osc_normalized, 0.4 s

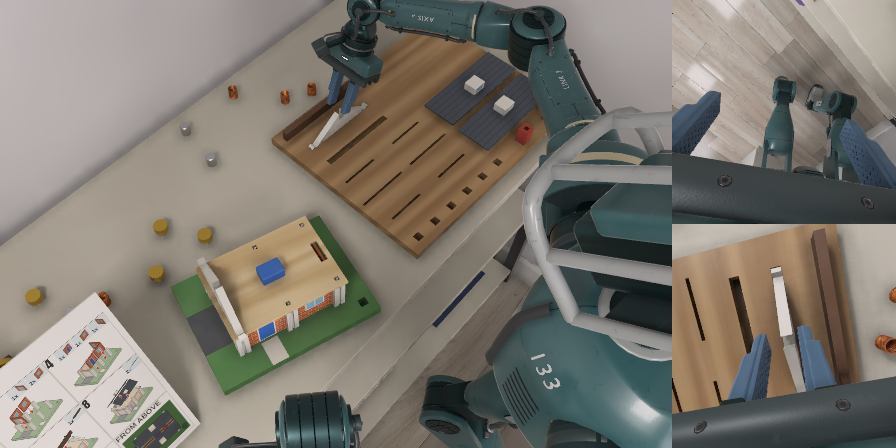R 458 -552 88, 19 29 -94, 84 -55 0, 26. L 349 187 261, 0 0 -100, 0 -100 0, 110. Base. Camera 295 368 1114, 10 -53 -84, -98 -18 0

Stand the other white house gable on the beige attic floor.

[0.001, -0.007, -0.016, 0.000, 0.000, 0.000, 0.52, 0.000, 0.000, 0.000, 0.000, 0.000, 0.000, -1.00, 0.000, 0.000, 0.000]
